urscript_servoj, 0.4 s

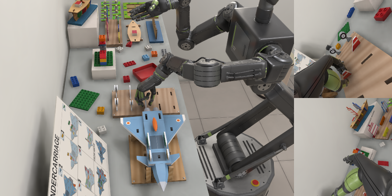R joints 37 26 5 135 31 -91 124, 507 -233 344, 73 68 2, 63 -66 -40, 96, tips 15 -12 123, 21 106 124, 4 106 125, -13 107 122, -28 104 102. L joints 99 15 -116 98 -126 77 -97, 529 64 41, 4 31 -95, -100 8 -1, 20, tips 15 -29 125, 24 -64 125, 6 -64 125, -10 -40 66, -22 -39 59. Torso joints 327. Base. Camera 743 1230 1081, -14 -75 -65, -99 17 2
servoj([0.6529, 0.4542, 0.0823, 2.3595, 0.5442, -1.5942, 2.1573]) # right
rq_move(0) # right
set_thumb([0.015, -0.012, 0.123]) # right
set_index([0.021, 0.106, 0.124]) # right
set_middle([0.004, 0.106, 0.125]) # right
set_ring([-0.013, 0.107, 0.122]) # right
set_little([-0.028, 0.104, 0.102]) # right
servoj([1.7362, 0.2671, -2.0202, 1.7109, -2.1986, 1.3387, -1.6920]) # left
rq_move(202) # left
set_thumb([0.015, -0.029, 0.125]) # left
set_index([0.024, -0.064, 0.125]) # left
set_middle([0.006, -0.064, 0.125]) # left
set_ring([-0.010, -0.040, 0.066]) # left
set_little([-0.022, -0.039, 0.059]) # left
set_torso([0.327])
set_base([0.000, 0.000, 0.0000])

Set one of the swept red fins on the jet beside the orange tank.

servoj([1.7369, 0.2740, -2.0217, 1.7175, -2.2013, 1.3366, -1.6912]) # left
set_thumb([0.015, -0.030, 0.125]) # left
set_little([-0.021, -0.039, 0.059]) # left
set_base([0.000, 0.000, 0.0001])
